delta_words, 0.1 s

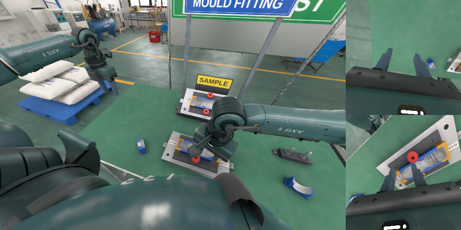R 118 387 179, 0 100 1, -75 -1 66, 39. L -287 305 451, 1 100 1, 93 0 -37, 54. Base. Head 24 46. Camera 497, 0 72 70, 100 0 0

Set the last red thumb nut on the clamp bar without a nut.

R right 0 tipaway 0 L right 0 B501496449
